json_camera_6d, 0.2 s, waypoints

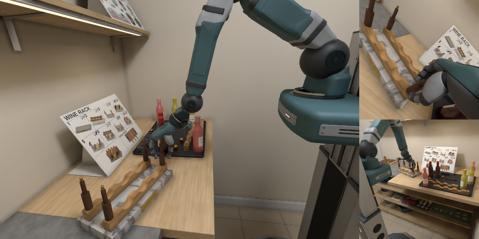R -67 137 688, 2 94 34, -99 -2 12, 32, tips 15 23 124, 21 70 125, 4 70 125. Base. Camera 462, -4 -94 -34
{"arm": {"position": [-0.067, 0.137, 0.688], "rotation": [-0.123, 0.337, -0.933, -0.992, -0.020, 0.124], "gripper": 0.032, "thumb": [0.015, 0.023, 0.124], "index": [0.021, 0.070, 0.125], "middle": [0.004, 0.070, 0.125]}, "base": [0.000, 0.000, 0.000]}

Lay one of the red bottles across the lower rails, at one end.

{"arm": {"position": [-0.069, 0.102, 0.675], "rotation": [-0.125, 0.340, -0.932, -0.992, -0.022, 0.125], "gripper": 0.032, "thumb": [0.015, 0.023, 0.124], "index": [0.021, 0.070, 0.125], "middle": [0.004, 0.070, 0.125]}, "base": [0.000, 0.000, 0.000]}
